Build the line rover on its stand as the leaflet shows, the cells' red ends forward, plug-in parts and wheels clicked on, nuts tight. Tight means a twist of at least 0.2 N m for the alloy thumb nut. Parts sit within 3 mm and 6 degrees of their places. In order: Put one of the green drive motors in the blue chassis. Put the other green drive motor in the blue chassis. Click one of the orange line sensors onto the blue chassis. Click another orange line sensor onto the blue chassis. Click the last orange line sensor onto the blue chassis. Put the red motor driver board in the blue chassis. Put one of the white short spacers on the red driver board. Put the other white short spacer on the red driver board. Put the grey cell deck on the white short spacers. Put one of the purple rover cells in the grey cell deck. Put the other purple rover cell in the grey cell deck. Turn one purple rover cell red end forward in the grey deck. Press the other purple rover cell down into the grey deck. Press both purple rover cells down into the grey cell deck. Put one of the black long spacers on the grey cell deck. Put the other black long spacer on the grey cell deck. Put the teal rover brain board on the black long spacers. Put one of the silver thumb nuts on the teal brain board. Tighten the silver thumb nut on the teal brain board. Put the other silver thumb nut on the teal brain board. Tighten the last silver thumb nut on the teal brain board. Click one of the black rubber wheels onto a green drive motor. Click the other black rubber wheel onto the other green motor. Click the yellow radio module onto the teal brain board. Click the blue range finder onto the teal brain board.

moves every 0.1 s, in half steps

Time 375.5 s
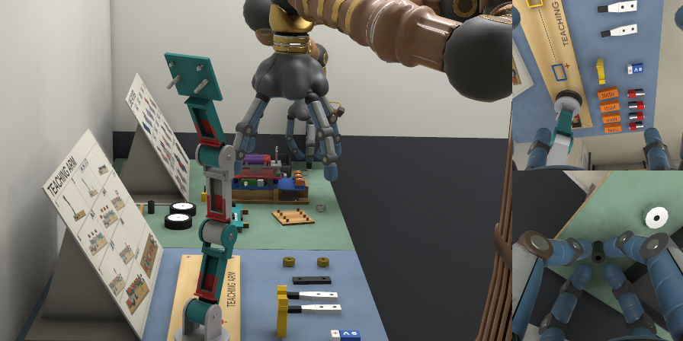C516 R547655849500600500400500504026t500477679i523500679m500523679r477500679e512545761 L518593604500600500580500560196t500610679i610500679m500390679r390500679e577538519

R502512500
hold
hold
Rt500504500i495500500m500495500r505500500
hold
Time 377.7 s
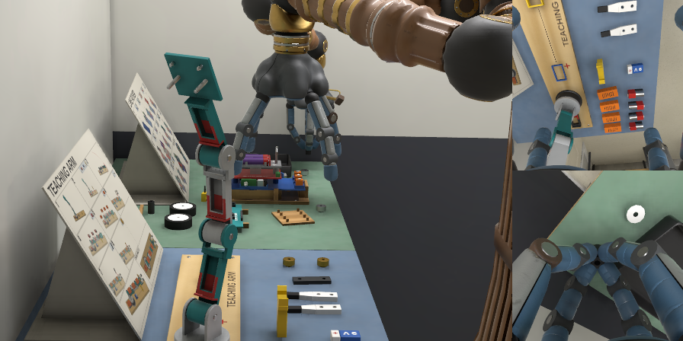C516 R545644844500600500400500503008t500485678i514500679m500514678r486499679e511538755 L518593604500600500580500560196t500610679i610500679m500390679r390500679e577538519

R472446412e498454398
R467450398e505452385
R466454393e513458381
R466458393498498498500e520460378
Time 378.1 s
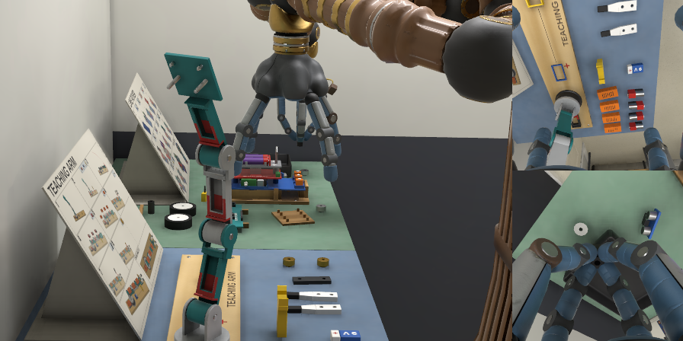C516 R537633821500600501400500502008t500485678i514500679m500514678r486499679e511528731 L517593603500600500580500560196t500610679i610500679m500390679r390500679e577538519

R464458395e529456380
R466462395498498500500e537460382
R464458395e546456385
R464460395498498500500e553460389
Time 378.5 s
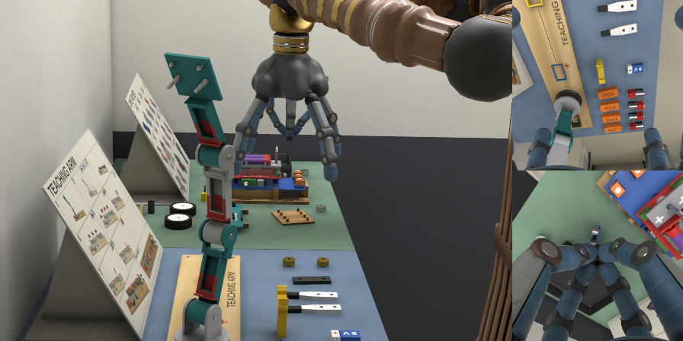C516 R528624797500600501400499501008t500485678i514500679m500514678r486499679e519518704 L518593603500600500580500560196t500610679i610500679m500390679r390500679e577537519

R467462397498498498500e559464396
R469470406498498498500e557470411
R474482422498498500500e549484431
R483500448498498500500e532496455
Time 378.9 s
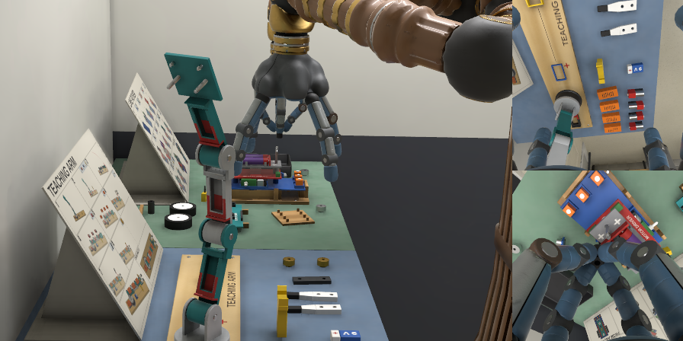C516 R521618778500600501400500500008t500485678i514500679m500514678r486499679e531511683 L518593603500600500580500560196t500610679i610500679m500390679r390500679e576537519

R492514473
R498512492
R500504500
hold
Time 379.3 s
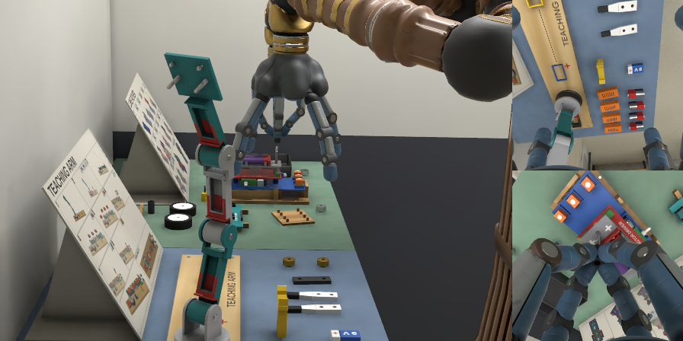C516 R520620775500600500400500499008t500485678i514500679m500514678r486499679e533512680 L518593604500600500580500560196t500610679i610500679m500390679r390500679e576537519

hold
R502504502
R502510502
R503512504t500514492i478499486m501479487r522502486
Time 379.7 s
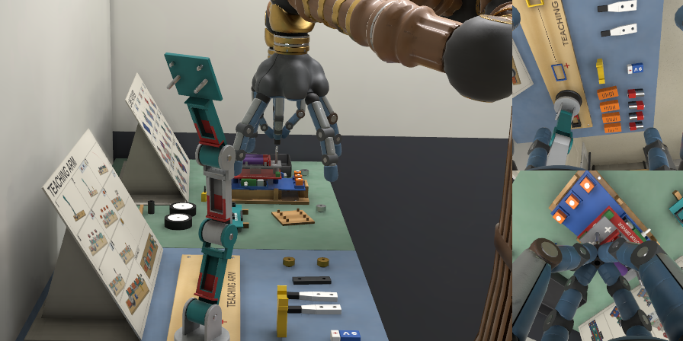C516 R520622775500600500400500499008t500485678i514500679m500514678r486499679e533513680 L518593603500600500580500560196t500610679i610500679m500390679r390500679e577537519

R503510504
R502510502
R502510502e495502503
R502508502
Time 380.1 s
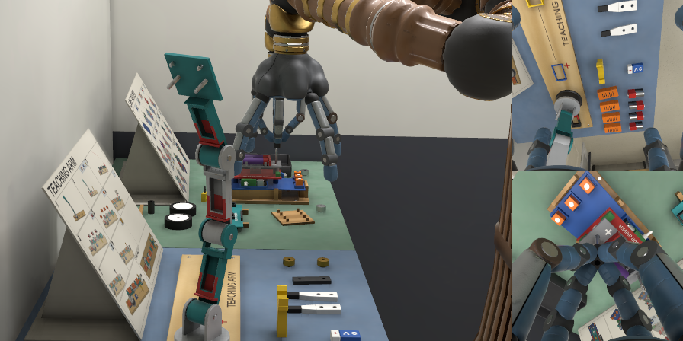C516 R520624775500600500400500499009t500485678i514500679m500514678r486500679e532514680 L518593603500600500580500560196t500610679i610500679m500390679r390500679e577537519

R502508502
R502506502
hold
hold
hold
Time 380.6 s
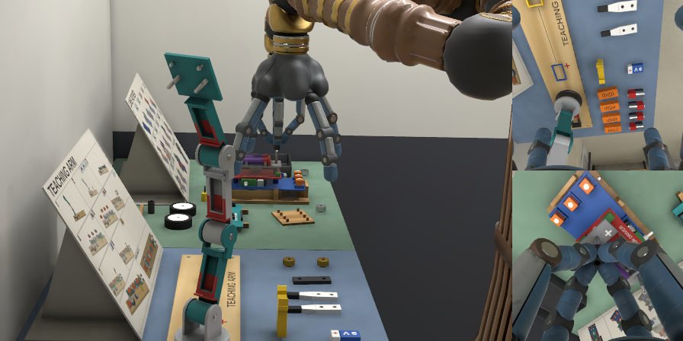C516 R520625775500600500400500499009t500485678i514500679m500514678r486500679e532514680 L518593603500600500580500560196t500610679i610500679m500390679r390500679e577537519

R503514504
R503528504
R500534502
R502532502
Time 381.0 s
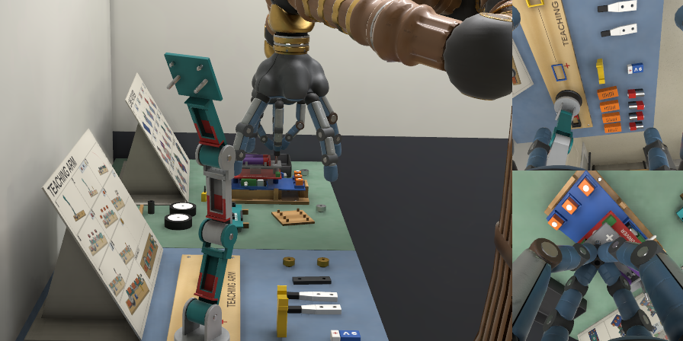C516 R520630775500600500400500499009t500485678i514500679m500514678r486500679e531518681 L518593603500600500580500560196t500610679i610500679m500390679r390500679e577537519

R502524502
R502516502
hold
Rt500511494i483499490m501484491r517501490
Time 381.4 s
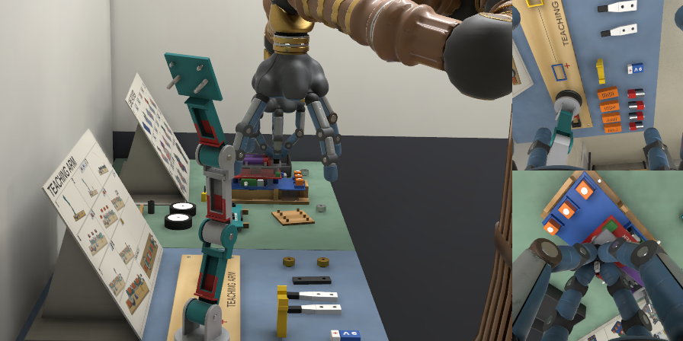C516 R520634775500600500400500499009t500485678i514500679m500514678r486500679e530521681 L518593603500600500580500560196t500610679i610500679m500390679r390500679e577537519

R502500502t500504498i494500497m500494497r506500497
Rt500499500i501500500m500501500r499500500
Rt500499500i501500500r499500500
Rt500498499i502500499m500501499r499500499
Rt500498499i502500499m500502499r498500499
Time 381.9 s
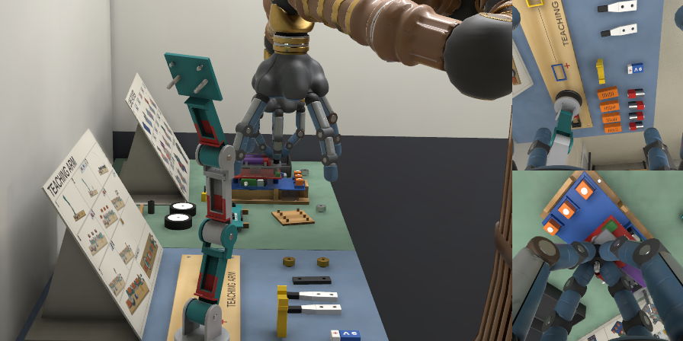C516 R520634775500600500400500499013t500483678i517500679m500516679r483500679e530521681 L518593603500600500580500560196t500610679i610500679m500390679r390500679e577537519

Rt500494500i506500500m500506500r494500500
Rm500506500r494500500
Rt500497500r496500500
hold
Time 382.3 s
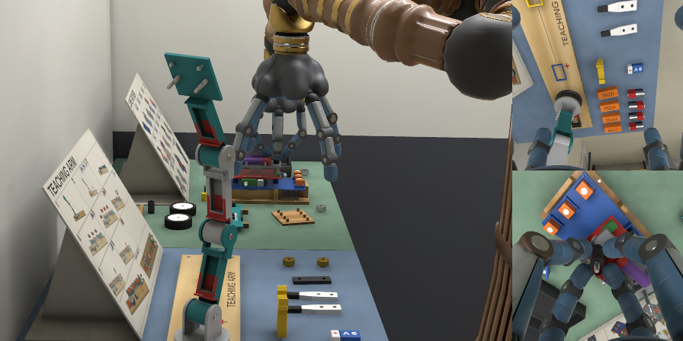C516 R520634775500600500400500499024t500478678i522500679m500522678r478500678e530521681 L518593603500600500580500560196t500610679i610500679m500390679r390500679e577537519

hold
Rt500500501
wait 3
R502478502e503480504
R502456502
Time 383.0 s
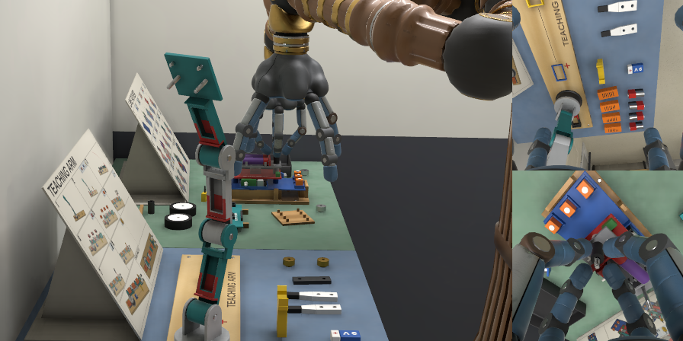C516 R520631775500600500400500499024t500478679i522500679m500522678r478500678e530520681 L518593603500600500580500560196t500610679i610500679m500390679r390500679e577537519

R498448498
R491450494500502500500
R467462476500506502500
R441478459500510502500t500499500e525482474
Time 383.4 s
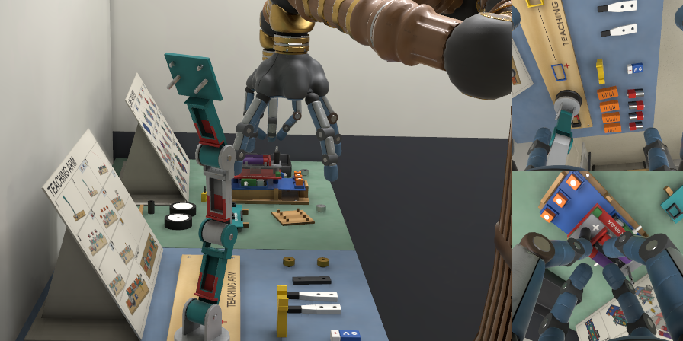C516 R514621771499600501400499502024t500478679i522500679m500522678r478500678e534513678 L518593603500600500580500560196t500610679i610500679m500390679r390500679e577537519

R422494446500514502500e526496468
R412504436500516502500e523512471
R407510433500518502500e521516471
R407510433500518502500e516520476
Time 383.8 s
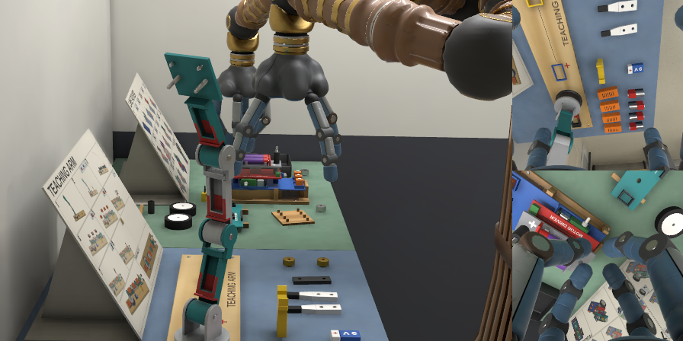C516 R494622757499600502401499516025t500477679i522500679m500522678r478500678e539513671 L518593603500600500580500560196t500610679i610500679m500390679r390500679e577537519

R407512435501518504500e511524482
R407512433501516504500e505528487
R407510433501516504500e499530494
R405512435501518506500e496528499
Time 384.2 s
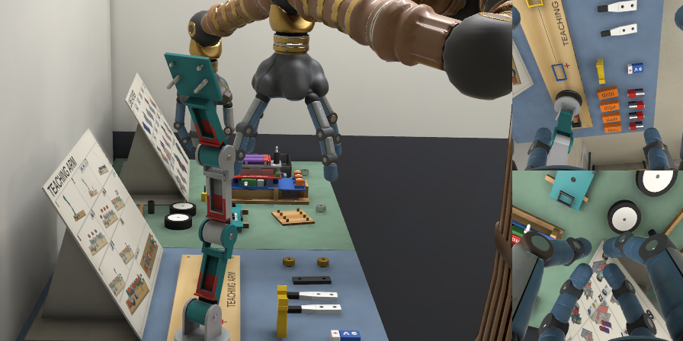C516 R472625743498600504404497529025t500477679i522500679m500522678r478500678e541519668 L518593603500600500580500560196t500610679i610500679m500390679r390500679e577536519

R404516440501522506500
R406520450499528506500
R417524472500534508500e474540524
R432530495500540510500e471542528
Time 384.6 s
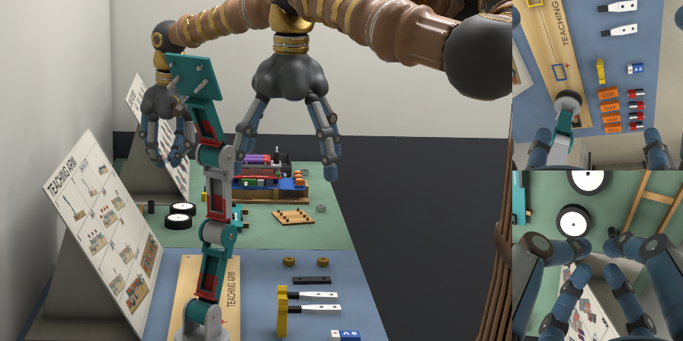C516 R452630733496600506414493550025t500477679i522500679m500522678r478500678e537527671 L518593603500600500580500560196t500610679i610500679m500390679r390500679e577537519

R449538519500546512500e473546528
R464544532500544510500e477544529
R481542528500530508500e482540522
R493534518501516506500e490530512
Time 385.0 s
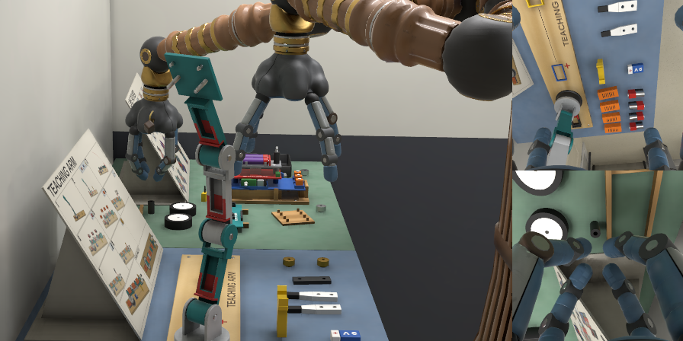C516 R445639738493599509431489572025t500477679i522500679m500522678r478500678e532536676 L518593603500600500580500560196t500610679i610500679m500390679r390500679e577537519

R500518508
R501504504
hold
hold
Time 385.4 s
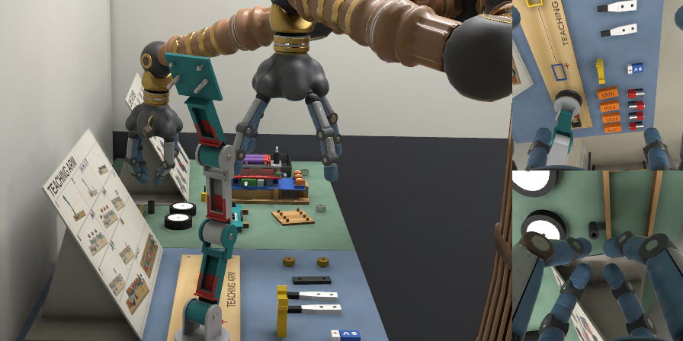C516 R444641739492599509432488572025t500477679i522500679m500522678r478500678e532538676 L518593603500600500580500560196t500610679i610500679m500390679r390500679e577537519

hold
hold
R503498504
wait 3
R502516502
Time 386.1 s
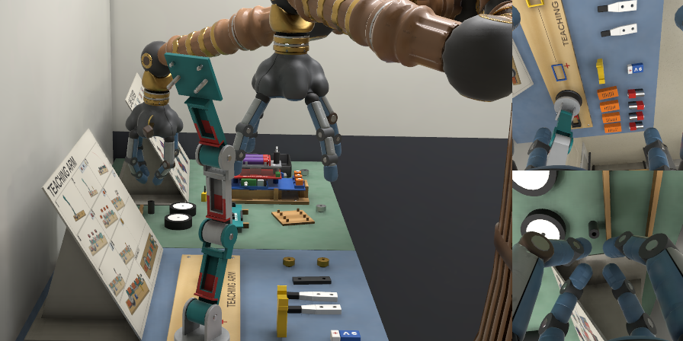C516 R444641739492599509432487572025t500477679i522500679m500522678r478500678e532538676 L518593603500600500580500560196t500610679i610500679m500390679r390500679e577537519

R502532502
R503544504
R502546502
R502540502e496524509
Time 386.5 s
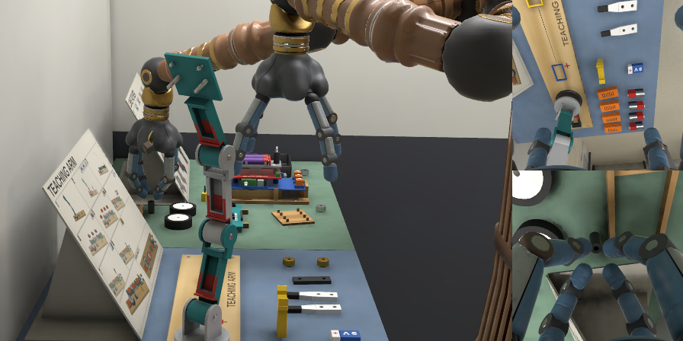C516 R444651739492599509432488572025t500477679i522500679m500522678r478500678e532544678 L518593603500600500580500560196t500610679i610500679m500390679r390500679e577537519

R502532502e492518512
R502524500
R502518502
R503510504
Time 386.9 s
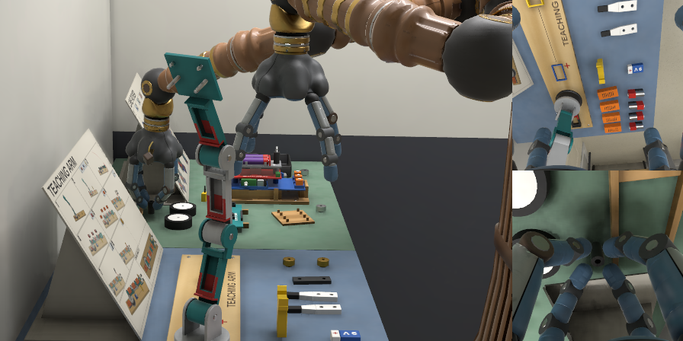C516 R444656739492599509432488572025t500477679i522500679m500522678r478500678e531547679 L518593603500600500580500560196t500610679i610500679m500390679r390500679e577537519

hold
hold
Rt500504500i497500500m500498501r502500501
Rt500506500i494500500m500496501r504500501
Rt500506500m500495500r505500500
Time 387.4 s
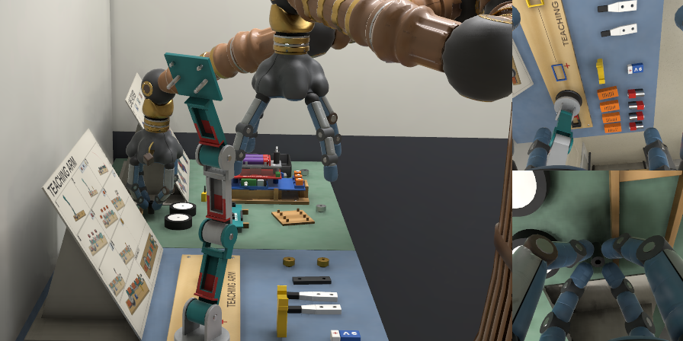C516 R444657739492599509432488572019t500481679i519500679m500520680r480500680e531547679 L518593603500600500580500560196t500610679i610500679m500390679r390500679e577537519

Rt500506499i494500499m500494499r506500499
Rt500506499i494500499m500494499r506500499
Rt500506500i494500500m500495500r505500500
Rt500503499i496500498m500496498r504500498
